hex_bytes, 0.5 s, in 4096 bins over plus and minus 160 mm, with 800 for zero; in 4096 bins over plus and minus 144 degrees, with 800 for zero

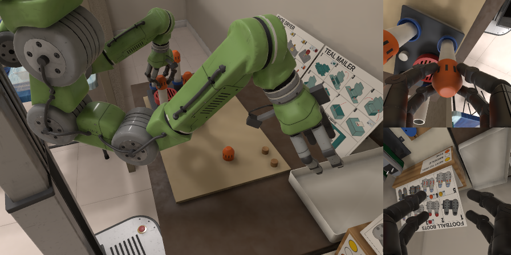R 225 401 391, 56 82 -11, 18 0 98, 60, tips 18 -38 147, 18 38 147, -18 38 147, -18 -38 147. L -156 589 988, -13 98 16, -78 0 -63, 25, tips 19 21 145, 18 -20 146, -18 -20 145, -18 20 145. Base. Camera 839, -4 65 76, 100 6 0

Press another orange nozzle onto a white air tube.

80080080080080080085D8008008008008008008008008008008008008268048AB800800800ECF8017A57B37F388078C80087879880077C7A4800800800
